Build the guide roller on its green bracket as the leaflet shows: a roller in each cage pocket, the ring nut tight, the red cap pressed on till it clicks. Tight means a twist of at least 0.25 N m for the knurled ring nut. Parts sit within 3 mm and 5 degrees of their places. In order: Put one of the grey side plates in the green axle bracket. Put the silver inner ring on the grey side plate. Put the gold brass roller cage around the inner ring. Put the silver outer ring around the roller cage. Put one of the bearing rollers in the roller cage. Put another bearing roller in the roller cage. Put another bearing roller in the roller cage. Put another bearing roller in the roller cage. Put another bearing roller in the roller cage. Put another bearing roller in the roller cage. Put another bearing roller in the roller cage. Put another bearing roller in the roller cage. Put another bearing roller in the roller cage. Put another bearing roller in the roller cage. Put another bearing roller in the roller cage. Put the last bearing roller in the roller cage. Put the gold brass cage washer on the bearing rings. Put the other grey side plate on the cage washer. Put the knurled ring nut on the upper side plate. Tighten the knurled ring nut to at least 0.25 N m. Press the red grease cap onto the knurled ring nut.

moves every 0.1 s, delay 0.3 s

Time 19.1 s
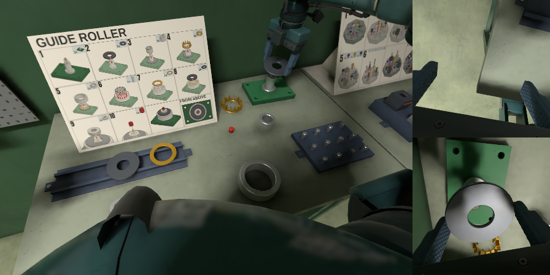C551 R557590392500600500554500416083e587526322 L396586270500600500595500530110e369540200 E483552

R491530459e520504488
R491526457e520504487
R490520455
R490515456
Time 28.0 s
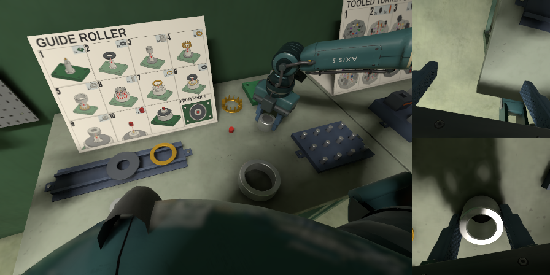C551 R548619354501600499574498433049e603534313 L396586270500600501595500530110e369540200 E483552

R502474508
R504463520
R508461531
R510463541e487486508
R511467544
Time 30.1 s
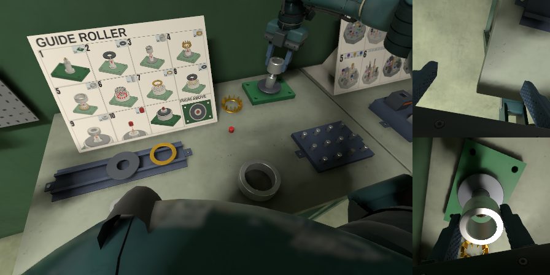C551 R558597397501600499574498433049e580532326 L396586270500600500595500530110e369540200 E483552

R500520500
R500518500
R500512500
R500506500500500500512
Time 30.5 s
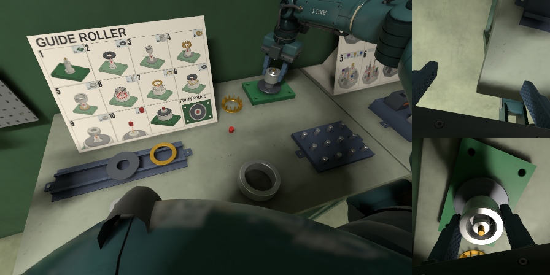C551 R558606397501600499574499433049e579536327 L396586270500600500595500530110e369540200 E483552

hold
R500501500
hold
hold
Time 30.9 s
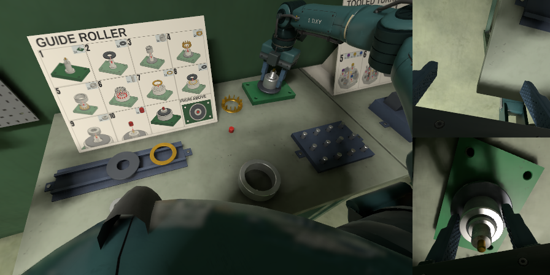C551 R558611397501600499574499433057e578539327 L396586270500600501595500530110e369540200 E483552

hold
R500486500
R499473499e504483497
R494468496
R487475492500501500529
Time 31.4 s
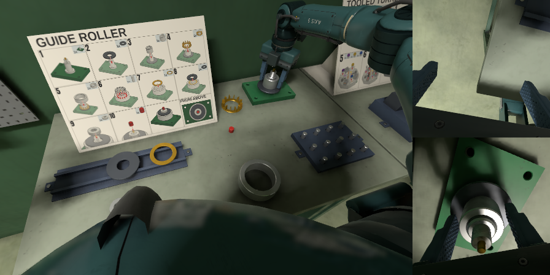C551 R558611397501600499574499433061e578539327 L396586270500600501595500530110e369540200 E483552

R476492486
R467509481500501500500
R460520478499501500500
R457522476499502500500
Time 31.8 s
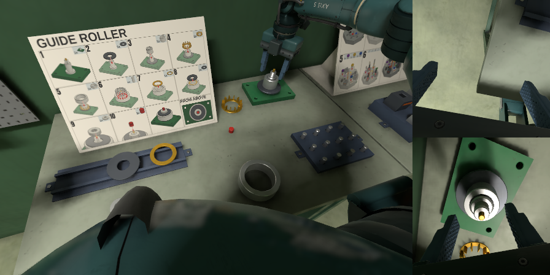C551 R556600396501600500574499432064e580533326 L396587270500600501595500530110e369540200 E483552

R455519475
R456514475500501500500e488497503
R465509480500501500500
R476505486
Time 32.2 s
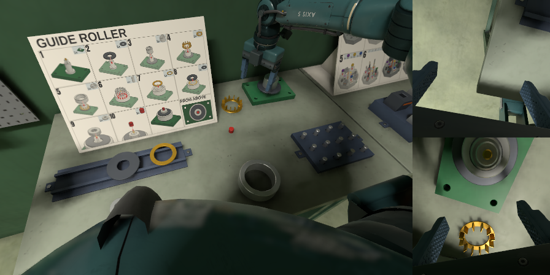C551 R538608386502600499572498431090e578534327 L396587270500600500595500530110e369540200 E483552

R488503493
R496501497
hold
hold
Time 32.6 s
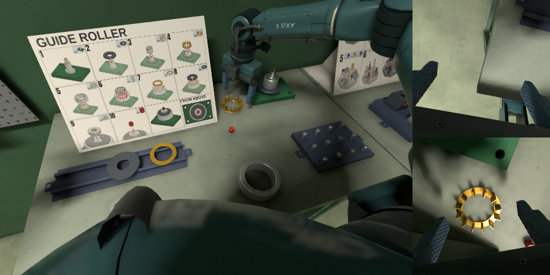C551 R525611378502600500571498430090e575532328 L396586270500600500595500530110e369540200 E483552

R499513502500501500500
R498525503
R499524502500501500500
R500514501
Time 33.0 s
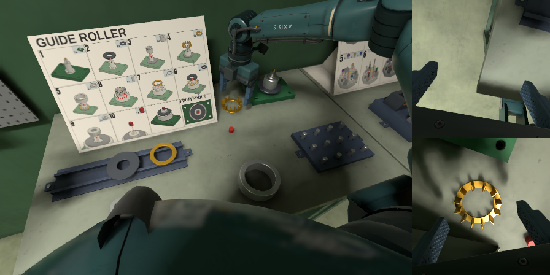C551 R524611378502600499571498430090e574532328 L396586270500600501595500530110e369540200 E483552

R500507500
R500506500500500500477
R500504501
hold
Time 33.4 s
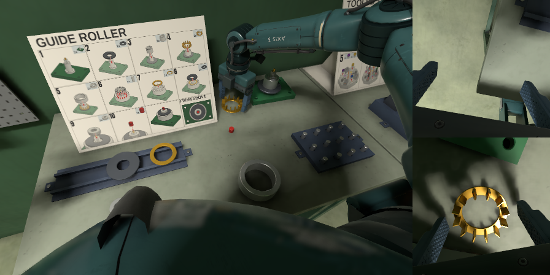C551 R523620378502600499570498429090e572537329 L396586270500600501595500530110e369540200 E483552

hold
R500501499
hold
R500501500500500500495
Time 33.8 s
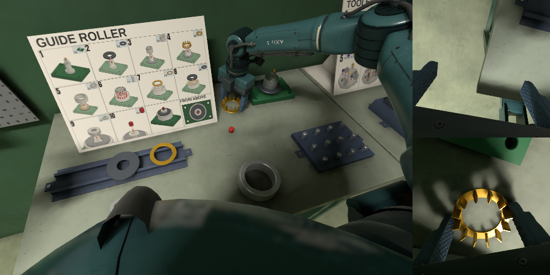C551 R523621379502600500570499429071e572538329 L396586270500600501595500530110e369540200 E483552

R500499500
R501488500500499500500
R503473501500497500500
R510460506500495500500
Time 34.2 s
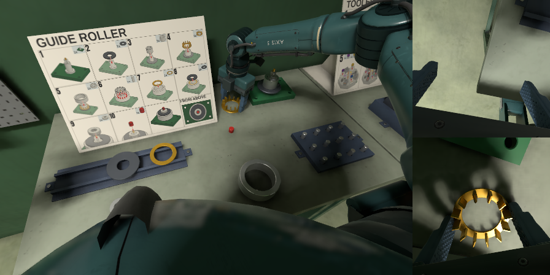C551 R523621379501600500570499429071e572538329 L396586270500600501595500530110e369540200 E483552

R519455510500494500500
R529459515500493500500
R536465518500493500500
R540472521499493500500
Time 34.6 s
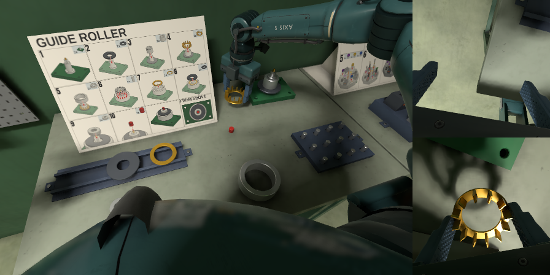C551 R526609380501600500574499433071e575534328 L396586270500600501595500530110e369540200 E483552

R542476523500493500500e507494496
R544482523500493500500e504496497
R542488522500493500500
R533499517500495499500
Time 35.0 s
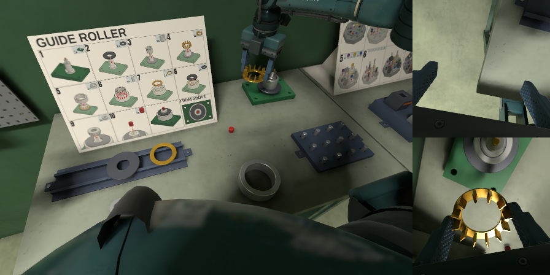C551 R542595388501600499580499440071e580529326 L396586270500600501595500530110e369540200 E483552

R520507511501497499500
R509507505501498499500
hold
hold
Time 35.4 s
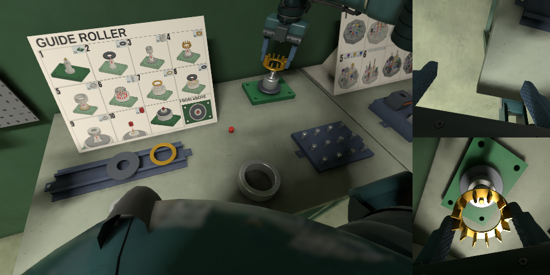C551 R557592396501600499585498447071e581529326 L396586270500600501595500530110e369540200 E483552

R500500500
R500502500
R499512501
R498523502
R499526502
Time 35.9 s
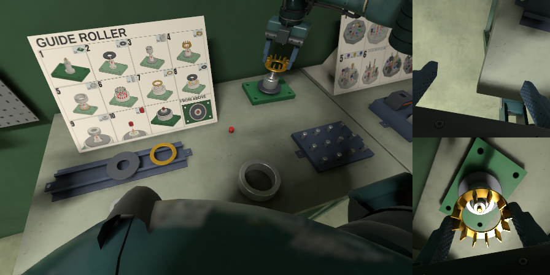C551 R559593397502600500586498448071e580530326 L396586270500600500595500530110e369540200 E483552

R500522501
R500519500
R500520500
R500520500
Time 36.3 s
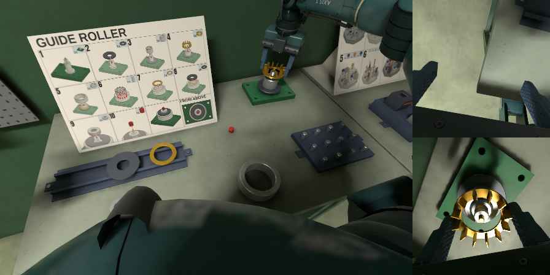C551 R558601397502600499586498448071e579534327 L396586270500600500595500530110e369540200 E483552

R500519500
R499513500
R499506500500500500512
hold
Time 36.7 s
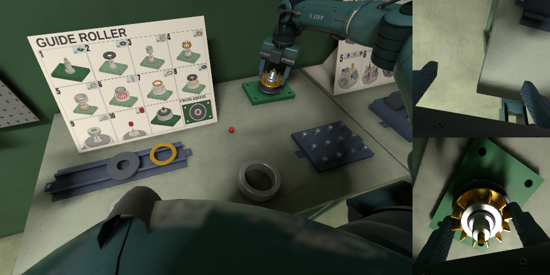C551 R558610397502600500586498448071e578539327 L396586270500600500595500530110e369540200 E483552

R500501500
hold
hold
hold
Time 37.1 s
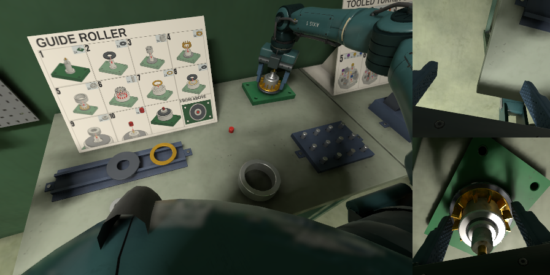C551 R558613397502600500586498449081e578540328 L396586270500600501595500530110e369540200 E483552

R500487500500501500500
R500474499500502500500
R500472497500504500500
R498480491500507499527
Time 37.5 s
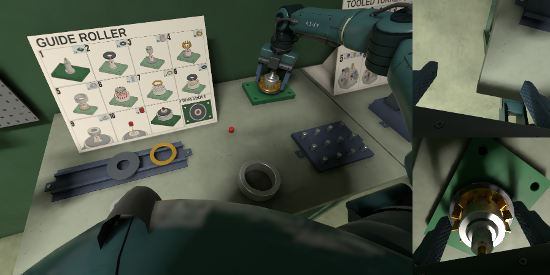C551 R558611397502600499585498448083e578540327 L396586270500600500595500530110e369540200 E483552

R495488477500511498500e522482489
R491494463501515498500
R489500453501518497500
R487503450501519497500
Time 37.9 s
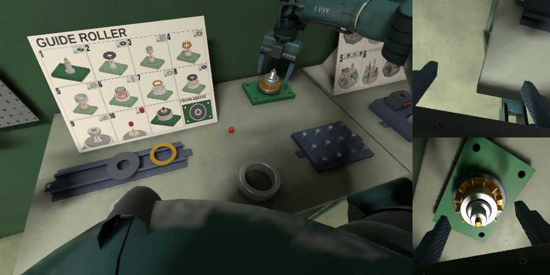C551 R557603395503600500581498442090e581535326 L396586270500600500595500530110e369540200 E483552

R487504448501519497500
R487504448501519497500
R487504448500519497500
R487504448500519497500e510495491
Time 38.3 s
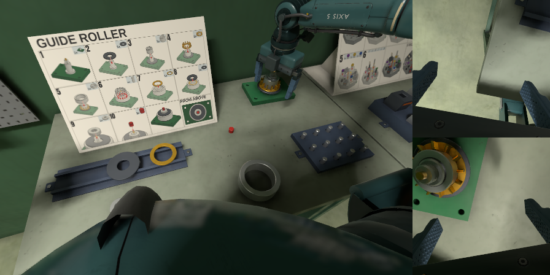C551 R553603375507600501564497423110e594529319 L396587270500600500595500530110e369540200 E483552

R487505447500520497500e507495493
R487504448501520497500
R487504448501519497500
R487504448500519497500
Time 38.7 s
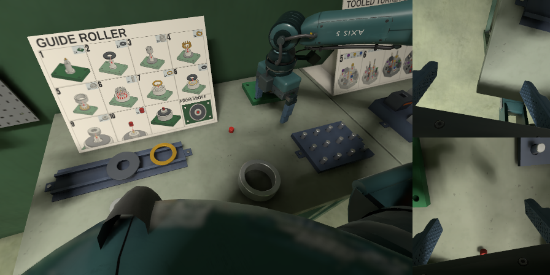C551 R547604353512599501540496408110e600527314 L396586270500600500595500530110e369540200 E483552

R487504448500519497500
R486504448501519497500e491495507
R487504448501520497500
R487504451501519497500
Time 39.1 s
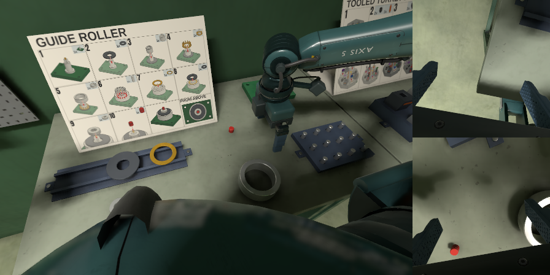C551 R542605332516599499513497401110e602526313 L396586270500600501595500530110e369540200 E483552

R490504460500515497500
R493503472500511498500
R496501485
hold
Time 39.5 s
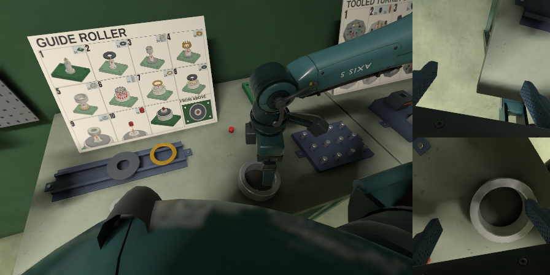C551 R536607309520598496484500401110e594525318 L396586270500600500595500530110e369540200 E483552

hold
hold
R498514501
R497526501
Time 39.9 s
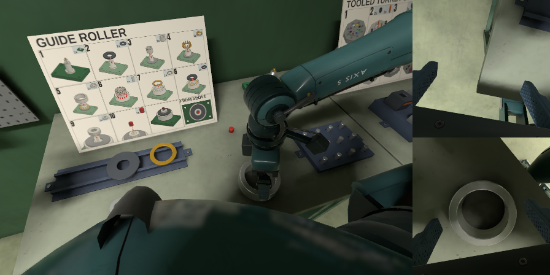C551 R535607305521598496479500402110e592525319 L396586270500600500595500530110e369540200 E483552

R498525501
R500516501e494505504
R500510500
R500507500500501501484
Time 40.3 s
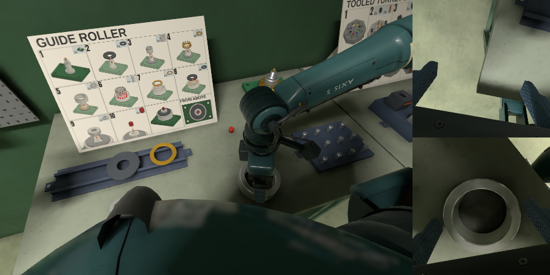C551 R534614305521598495479500402110e590528321 L396586270500600500595500530110e369540200 E483552

R500504500
R500502500500500500500
hold
hold
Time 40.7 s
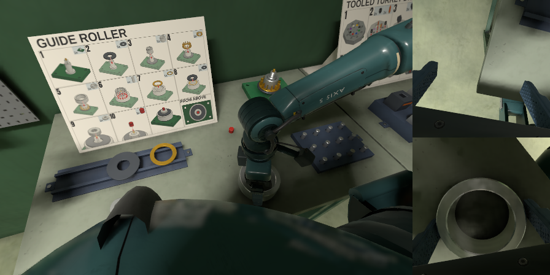C551 R534619305520598495478500402103e589531322 L396587270500600501595500530110e369540200 E483552

R500501500500500500492
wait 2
R501488504
R503476510
R506469524
R509468538
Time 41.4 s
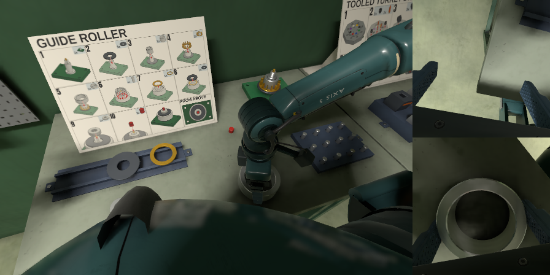C551 R534618305520598495478499402099e589531322 L396587270500600500595500530110e369540200 E483552

R511473548
R513479551
R514483550e506494494
R514483551e501493497
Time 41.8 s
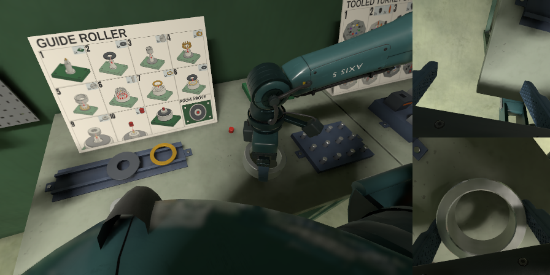C551 R537607317520598495478499402099e595526317 L396586270500600500595500530110e369540200 E483552

R513483551e498495500
R512483551e495497503
R513483551e492497505
R513484551e489497507
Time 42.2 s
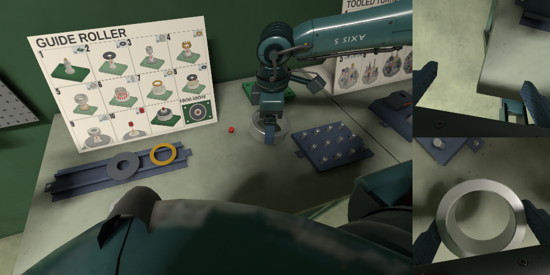C551 R544600341520598494478499402099e598524315 L396586270500600500595500530110e369540200 E483552

R513483551e485497509
R513483551e482497510
R513484551e478499512
R513486551501499500500e474501514
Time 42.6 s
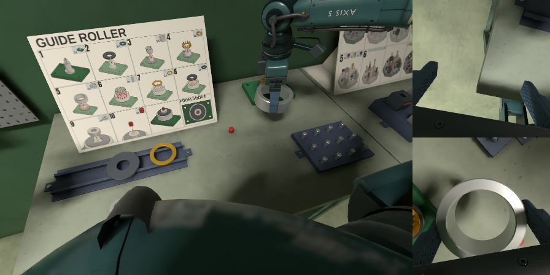C551 R550595363521598494478499402099e594523318 L396586270500600500595500530110e369540200 E483552

R512490551e468504516
R512493550
R509498539
R506502527
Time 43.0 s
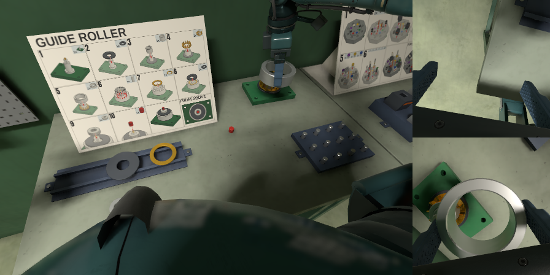C551 R555590382520598494479498402099e586523322 L396586270500600500595500530110e369540200 E483552

R503501513
hold
R499496500
hold
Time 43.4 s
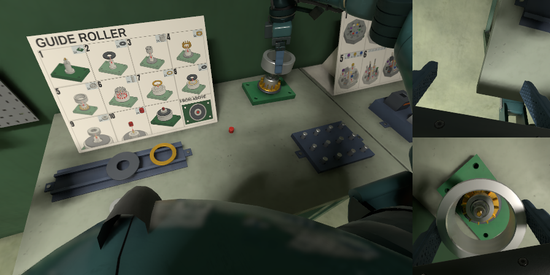C551 R559591396520598494479498402099e572528328 L396586270500600500595500530110e369540200 E483552

hold
hold
hold
R499496499
hold
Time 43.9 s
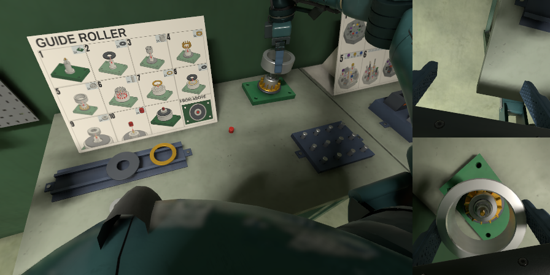C551 R559591397521598495479499402099e571529328 L396586270500600500595500530110e369540200 E483552

R499495499
hold
hold
R500497499
R499503499
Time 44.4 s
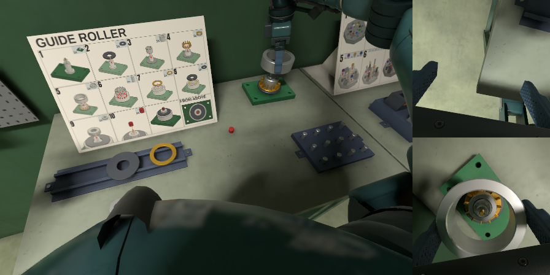C551 R559591397521598495479499402099e571529328 L396586270500600500595500530110e369540200 E483552

R499515500
R499522500
R499521500
R499517500
R499516500
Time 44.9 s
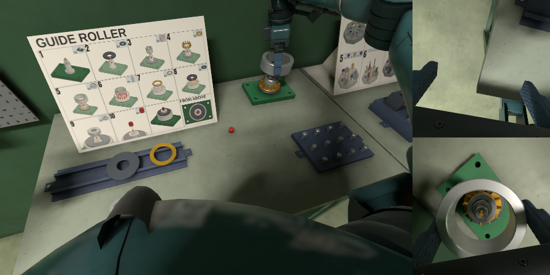C551 R559594397521598495479499402099e571530329 L396586270500600500595500530110e369540200 E483552

R500517499
R500517500
R500513499
R499506500
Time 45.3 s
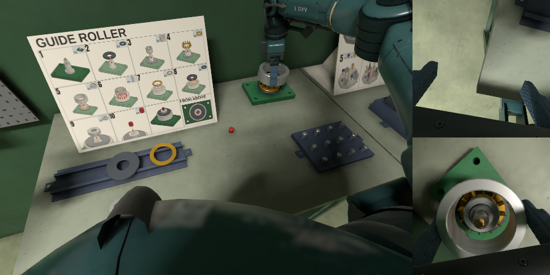C551 R559604397521598495479499402099e570535329 L396586270500600500595500530110e369540200 E483552

R499503499501501500510
hold
R500501499500500500500
hold
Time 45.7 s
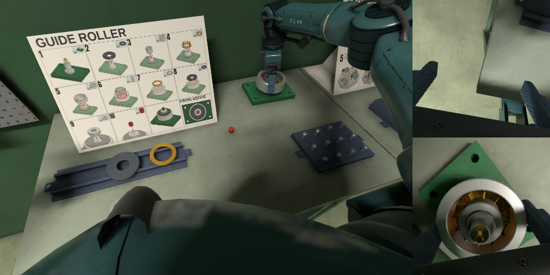C551 R559611397521598495479499402099e569539330 L396586270500600500595500530110e369540200 E483552

R500501500
hold
hold
hold
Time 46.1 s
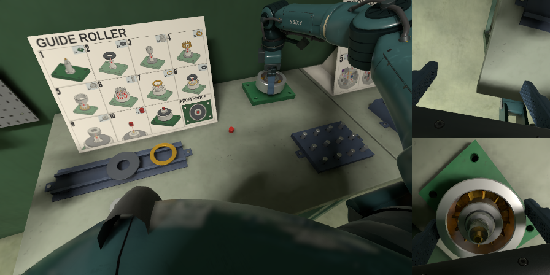C551 R559611397521598495478500402109e569539330 L396586270500600500595500530110e369540200 E483552

hold
hold
R500501500
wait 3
R500486500
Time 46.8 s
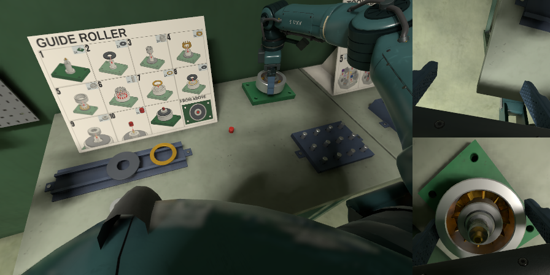C551 R559611397521598495478500402109e569539330 L396586270500600501595500530110e369540200 E483552

R500472500500498500500
R501463498500492501500
R503463494499485501460
R505466485499481500460
R507474476500480500460
